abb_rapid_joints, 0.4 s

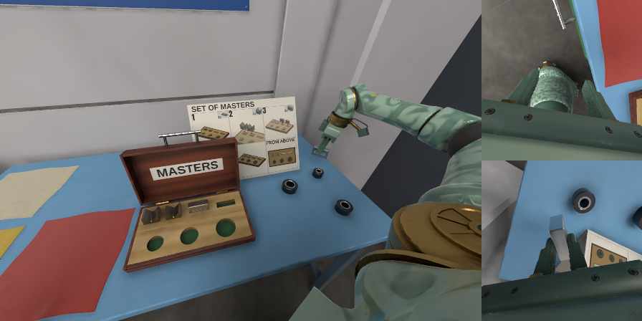R joints 86 95 -72 82 -113 97 -60, 417 -643 896, 18 4 -98, -29 96 -1, 20. L joints 79 68 -56 131 -137 129 -135, 405 289 909, 1 -1 -100, 51 -86 1, 70. Torso joints 215. Base. Head -38 38. Camera 190 -54 1261, 62 -48 -62, -62 -79 0
T_ROB_R: MoveAbsJ [85.9,95.5,-72.5,81.7,-113.0,96.6,-60.1], vmax, fine, tool0;
T_ROB_R: g_MoveTo 19.7;
T_ROB_L: MoveAbsJ [78.8,67.7,-56.2,131.2,-137.2,129.5,-135.3], vmax, fine, tool0;
T_ROB_L: g_MoveTo 69.5;
Set_torso [215.4];
Set_base [0.0,0.0,0.0];
Set_head [-38.0,38.0];

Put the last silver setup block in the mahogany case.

T_ROB_R: MoveAbsJ [93.1,104.8,-79.9,104.2,-111.5,95.9,-58.3], vmax, fine, tool0;
T_ROB_R: g_MoveTo 9.7;
T_ROB_L: MoveAbsJ [78.5,67.7,-56.2,131.1,-137.3,129.2,-135.3], vmax, fine, tool0;
Set_torso [216.5];
Set_base [0.0,-0.1,0.0];
